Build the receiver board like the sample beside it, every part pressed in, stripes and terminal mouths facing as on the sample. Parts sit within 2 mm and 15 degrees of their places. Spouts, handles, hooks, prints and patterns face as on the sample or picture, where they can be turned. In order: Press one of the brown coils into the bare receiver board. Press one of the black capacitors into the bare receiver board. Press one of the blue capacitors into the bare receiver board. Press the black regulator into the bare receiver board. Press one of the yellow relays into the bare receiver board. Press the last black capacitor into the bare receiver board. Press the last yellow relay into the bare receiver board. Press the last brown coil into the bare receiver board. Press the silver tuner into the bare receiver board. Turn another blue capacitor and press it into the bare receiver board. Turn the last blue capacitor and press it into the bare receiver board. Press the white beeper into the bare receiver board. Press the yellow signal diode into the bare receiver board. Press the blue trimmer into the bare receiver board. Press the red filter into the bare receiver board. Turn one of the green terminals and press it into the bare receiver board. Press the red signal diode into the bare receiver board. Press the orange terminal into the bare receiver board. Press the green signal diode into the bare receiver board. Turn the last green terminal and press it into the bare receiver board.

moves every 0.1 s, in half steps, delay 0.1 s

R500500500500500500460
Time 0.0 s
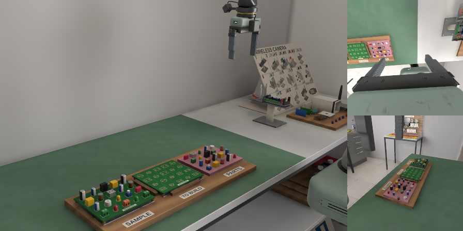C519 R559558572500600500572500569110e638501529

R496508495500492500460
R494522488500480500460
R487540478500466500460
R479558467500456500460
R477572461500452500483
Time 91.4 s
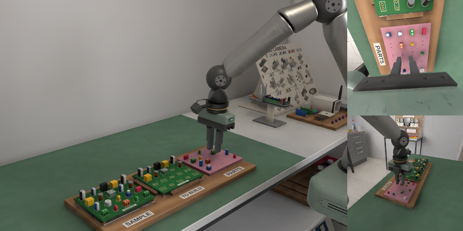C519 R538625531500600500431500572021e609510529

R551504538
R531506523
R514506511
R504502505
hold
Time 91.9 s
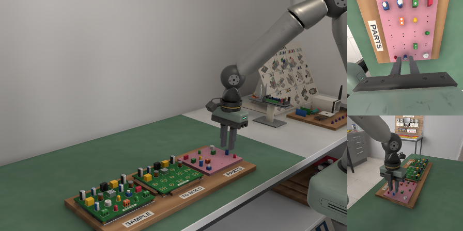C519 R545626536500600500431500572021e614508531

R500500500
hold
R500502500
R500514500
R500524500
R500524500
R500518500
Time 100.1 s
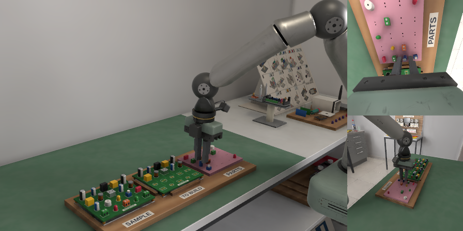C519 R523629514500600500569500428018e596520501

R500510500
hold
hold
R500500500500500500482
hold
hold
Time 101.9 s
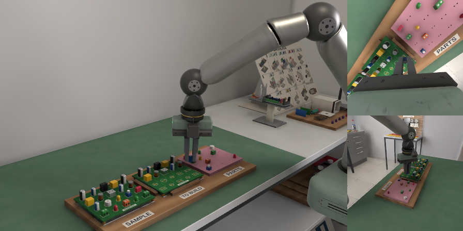C519 R511623504500600500597500525010e592523506

R460500460500386500500e471526506
R460500460500386500500
R459500462500386500500
R461500461500388500500
R461500461500386500500
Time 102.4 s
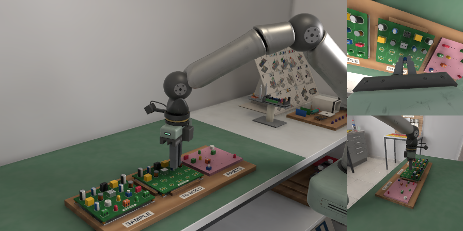C519 R500623493500600501523500597010e583531509

R459502462500386500500
R459504462500390500500
R463510463500404500500
R467514468499426502500
R480516480499460502500
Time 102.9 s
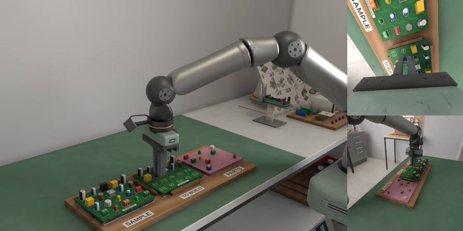C519 R490625483500600500435500576010e574543509

R493514492500488500500
R498510499500498500500
hold
hold
hold
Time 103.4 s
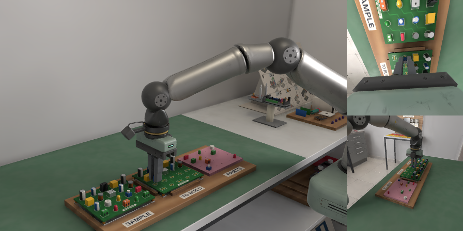C519 R489627482500600500431500572010e572545509

R501502498
R501506498
R500508500
R502510501
R502510501
R500510500
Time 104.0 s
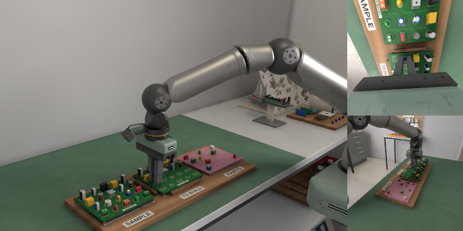C519 R489629482500600500431500572010e572545509

R500512500
R500516500
R500516500
hold
hold
R502510501
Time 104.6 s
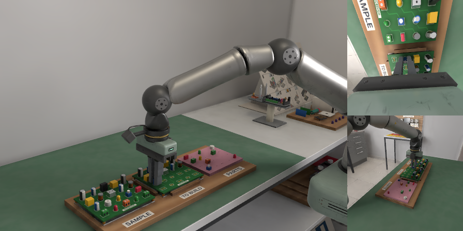C519 R489629482499600500431500572010e572546509

R502504501501500498510
R502502501501500498508
R500500500
hold
hold
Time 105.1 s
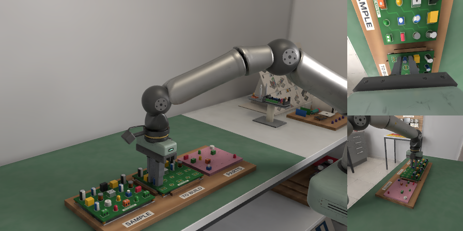C519 R489630482500600500431500572018e572546509

R500498500
hold
hold
hold
R502486501
R505470506
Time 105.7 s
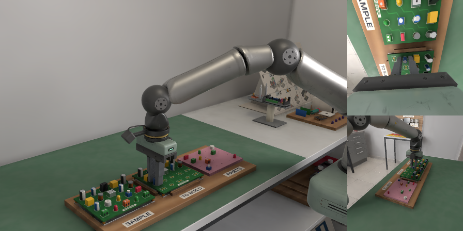C519 R489629482500600500431500572018e572546509

R520464527
R536468552500500500503
R548478570
R553492579
R555500580498500499500
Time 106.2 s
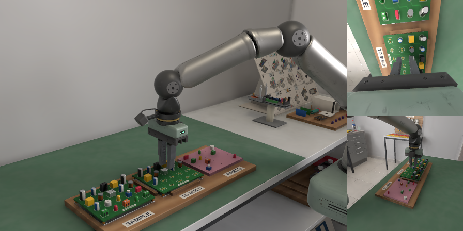C519 R499622497500600500431499572021e582531518

R555500580
R555500580
R557500582
R557500582
R555500580
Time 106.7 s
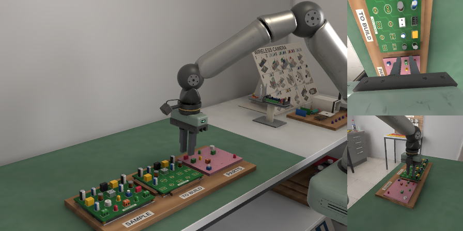C519 R513622517500600500431500572021e592522527

R555500580
R555500580
R555504580
R553508579
R544516565
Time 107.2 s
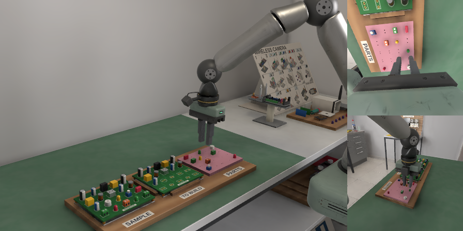C519 R530623541500600499431500572021e605514537

R531524545
R515522523
R506516509
hold
hold
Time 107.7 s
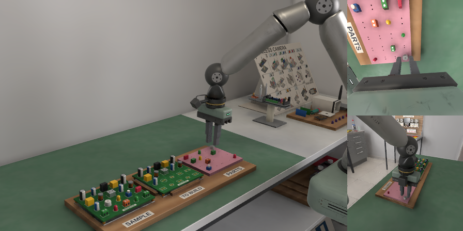C519 R534627548500600500431500572021e606514539

hold
R500508500
R500516500
R500518500
R500514500e491502496
R500510500
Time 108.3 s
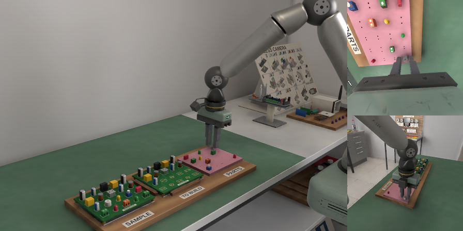C519 R534630548500600500431500572021e604515539

hold
hold
R500500500500500500479
hold
hold
